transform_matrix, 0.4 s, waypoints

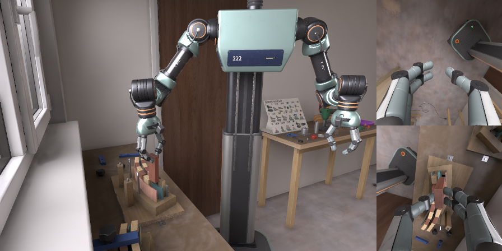R 411 -387 1014, -8 6 -99, 73 -67 -10, 12, tips 0 -15 145, 12 15 146, -12 14 147. L 305 298 1018, 0 0 -100, -75 -66 1, 23, tips 0 21 145, 12 -19 146, -12 -19 146. Base. Camera 1169 -206 1320, -97 -7 -25, -7 100 -1
right matrix: 0.678 0.731 -0.081 0.411 0.735 -0.675 0.063 -0.387 -0.008 -0.103 -0.995 1.014; gripper: 0.012; thumb: 0.000 -0.015 0.145; index: 0.012 0.015 0.146; middle: -0.012 0.014 0.147
left matrix: 0.662 -0.750 -0.003 0.305 -0.750 -0.662 -0.005 0.298 0.001 0.006 -1.000 1.018; gripper: 0.023; thumb: 0.000 0.021 0.145; index: 0.012 -0.019 0.146; middle: -0.012 -0.019 0.146
base: 0.000 0.000 0.000

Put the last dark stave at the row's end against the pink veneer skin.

right matrix: 0.683 0.726 -0.082 0.411 0.730 -0.680 0.069 -0.388 -0.006 -0.107 -0.994 1.003; gripper: 0.000; thumb: 0.000 -0.001 0.139; index: 0.012 0.001 0.141; middle: -0.012 0.000 0.141
left matrix: 0.662 -0.750 -0.004 0.305 -0.750 -0.662 -0.006 0.298 0.002 0.007 -1.000 1.018; gripper: 0.024; thumb: 0.000 0.022 0.145
